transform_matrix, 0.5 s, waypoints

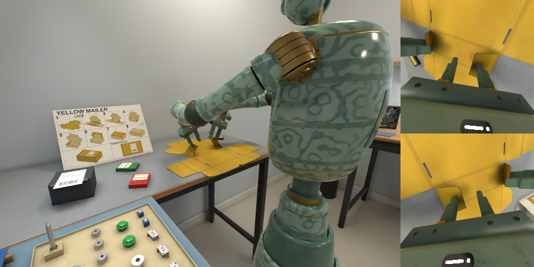R 515 -79 69, 8 44 -90, 17 88 44, 42. L 539 53 71, -9 -45 -89, 17 87 -46, 42. Base. Camera -108 780 374, 62 -74 -25, -77 -64 -1
right matrix: -0.983 0.168 0.077 0.515 0.185 0.880 0.438 -0.079 0.006 0.445 -0.896 0.069; gripper: 0.042
left matrix: -0.981 0.172 -0.086 0.539 0.192 0.873 -0.447 0.053 -0.002 -0.456 -0.890 0.071; gripper: 0.042
base: 0.000 0.000 0.000

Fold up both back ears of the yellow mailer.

right matrix: -0.983 0.169 0.075 0.518 0.185 0.899 0.397 -0.062 -0.001 0.404 -0.915 0.031
left matrix: -0.981 0.177 -0.075 0.535 0.192 0.893 -0.408 0.035 -0.005 -0.414 -0.910 0.033
base: 0.000 0.000 -0.001
